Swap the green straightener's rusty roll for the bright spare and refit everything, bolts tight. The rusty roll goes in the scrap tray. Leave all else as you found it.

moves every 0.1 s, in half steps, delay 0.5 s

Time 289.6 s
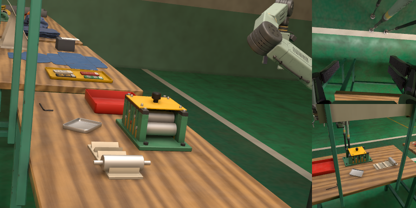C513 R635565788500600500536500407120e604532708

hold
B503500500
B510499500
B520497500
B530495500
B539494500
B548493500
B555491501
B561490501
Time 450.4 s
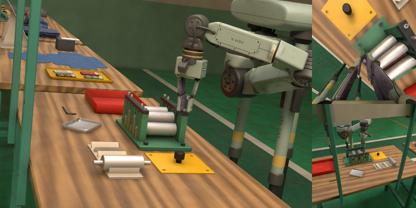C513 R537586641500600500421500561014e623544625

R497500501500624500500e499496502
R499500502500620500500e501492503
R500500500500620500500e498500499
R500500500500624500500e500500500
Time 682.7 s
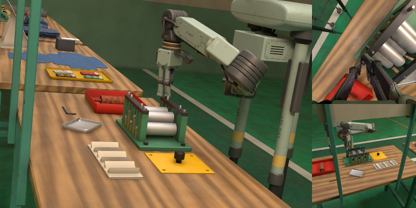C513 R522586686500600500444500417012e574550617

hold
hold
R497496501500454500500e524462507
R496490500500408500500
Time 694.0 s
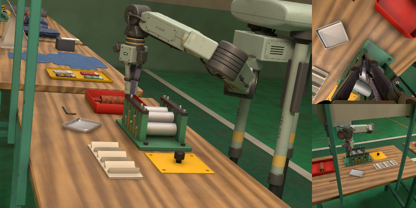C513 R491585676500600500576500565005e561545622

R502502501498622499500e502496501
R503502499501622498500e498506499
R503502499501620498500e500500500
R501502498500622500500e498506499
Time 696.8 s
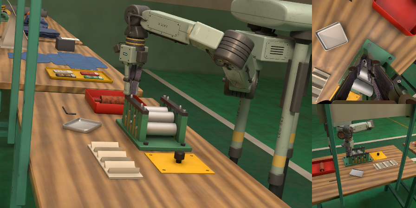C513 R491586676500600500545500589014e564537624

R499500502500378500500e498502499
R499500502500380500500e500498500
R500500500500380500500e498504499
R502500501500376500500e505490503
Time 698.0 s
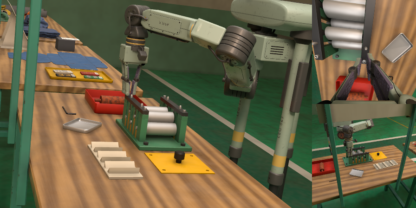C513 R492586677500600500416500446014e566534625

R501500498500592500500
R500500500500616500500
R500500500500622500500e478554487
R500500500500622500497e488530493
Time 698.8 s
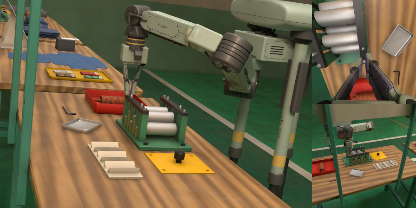C513 R492586676500600500400500503007e561543622

R498500499500620500500e500500500
R500500500500620500500e502496501
R499500502500618500500e502494501
R499500502501622498500e500500500
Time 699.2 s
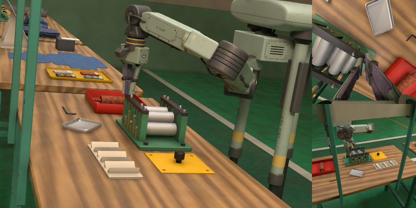C513 R492586676500600500439500579006e561545622

R499500502501620498500e497502501
R500500500500620500500e496506500
R502500501500620500500e502496501
R502500501500620500500e497504501
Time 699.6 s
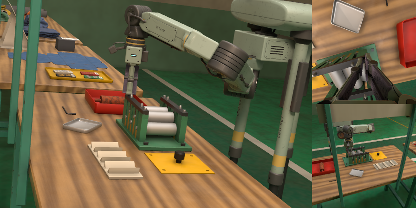C513 R492586676500600500521500598005e561544622

R502500501498618499500e500500500
R502500501498622499500e496504500
R502500501500622500500e502494501
R502500501501620498500e502494501
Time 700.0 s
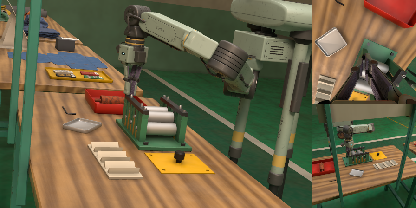C513 R491586676500600500589500546005e561545622

R503500499498618499500e500500500
R503500499498620499500e498504499
R503500499500622500500e501504498
R503500499500620500500
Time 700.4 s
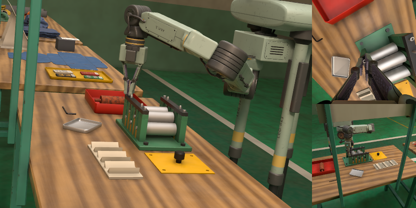C513 R491586677500600500592500461005e560545622

R501500498500616500500e498506499
R501500498498586499500e502494501
R501500498498542499508
R499500497500472500500
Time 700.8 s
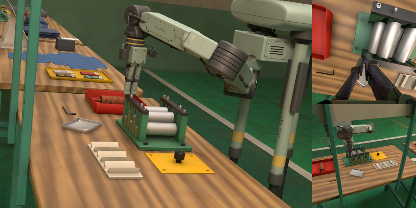C513 R491586677500600500531500405005e560545622

R499500497500412500500
R500500500500382500500e522446513
R499500502500378500500
R498500499500376500500e511472509
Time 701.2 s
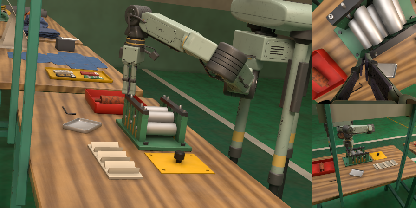C513 R492586677500600500462500408005e560546622

R498500499500378500500e501502498
R498500499500378500500e501502498
R500500500500378500500e501502498
R501500498499378502500e504496500
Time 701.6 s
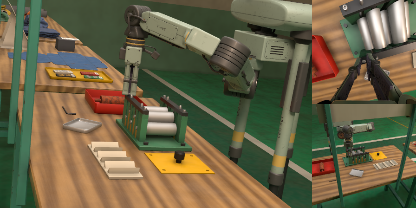C513 R492586677500600500522500403014e564537624

R499500497499378502500e503500499
R501500498500378500500e498508496
R500500500502378501500e500500500
R500500500500378500500e501502498
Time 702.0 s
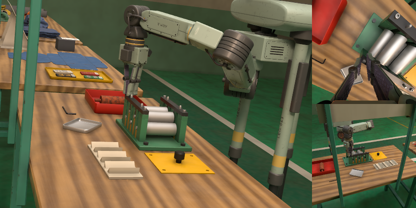C513 R491586677500600500590500456014e564537624

R501500498500376500500e502498501
R500500500500378500500e503498499
R500500500500376500500e503498499
R502500501500380500500e500500500
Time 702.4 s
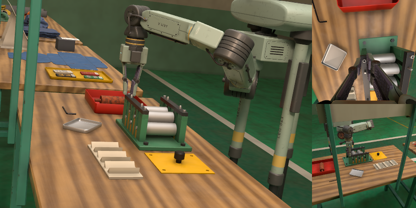C513 R492586676500600500591500542014e564537624

R503500499500378500500e501504498
R502500501500378500500e501502498
R500500500500374500500e502496501
R500500500500378500500e500500500
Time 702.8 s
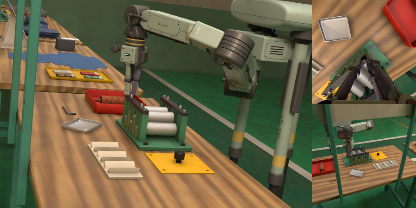C513 R492586676500600500524500597014e564537624

R500500500500376500500e500502500
R502500501500376500500e497502501
R501500503500376500500e502490504
R499500502500376500500e502490504
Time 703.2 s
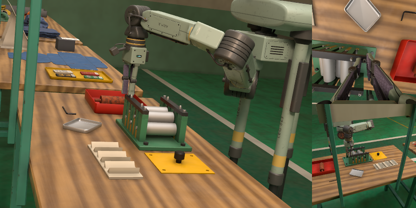C513 R492586676500600500440500580014e564536624

R500500500500388500500e507480509
R500500500500428500500
hold
hold
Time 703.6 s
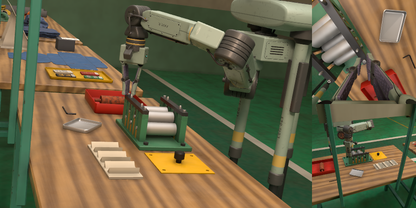C513 R492586676500600500400500502014e565536624

R500500500500500500500
hold
hold
R500500500500550500493
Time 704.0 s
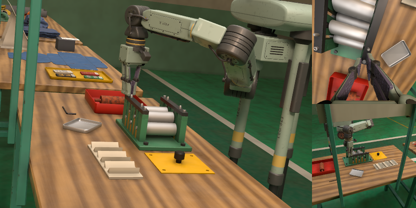C513 R492586677500600500419500441014e566533625

R500500500500598500500
R498502499500620500500e476558481
R498502499500620500500
R499502497500618500500e484538493
R498502499500618500500e492516498
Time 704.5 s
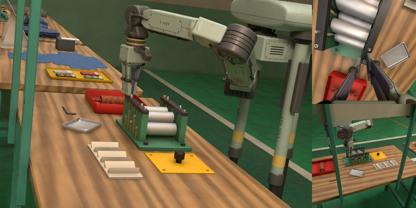C513 R492586677500600500418500443014e566534625

R498502499500620500500e500500500
R498502499500622500500e498504499
R498502499500620500500e500500500
R498502499500622500500e498506499
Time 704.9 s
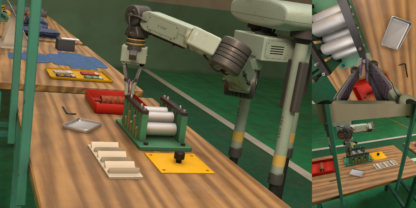C513 R492586676500600500403500525006e561544622

R500502500500620500500e502496501
R500502500500622500500e500500500
R500502500500620500500e499496502
R500502500500618500500e498506499
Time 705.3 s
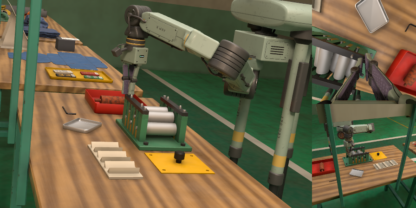C513 R492586676500600500456500590006e561545622

R500502500500622500500e497502501
R500502500500622500500e502496501
R502502501500620500500e500500500
R502502501500620500500e497502501
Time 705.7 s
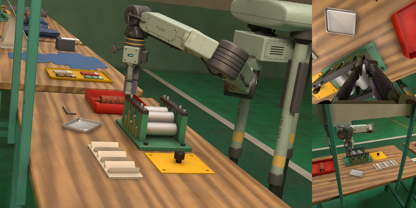C513 R491586676500600500541500591005e561545622

R502502501498622499500e496506500
R502502501498622499500e499496502
R502502501500618500500e498506499
R503502499501620498500e500500500
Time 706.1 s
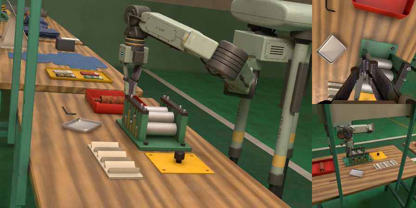C513 R491586676500600500596500527005e561545622

R503502499498620499500e497502501
R503502499498620499500e502496501
R501502498500620500500e497512498
R501502498501614498500
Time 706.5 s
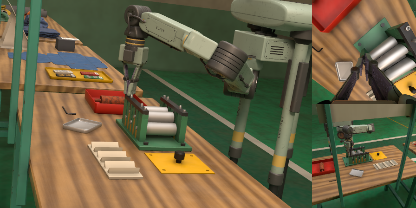C513 R491586677500600500582500443005e560545622

R501502498500582500500
R501502498500540500508
R501502498498472499500
R498502499498412499500
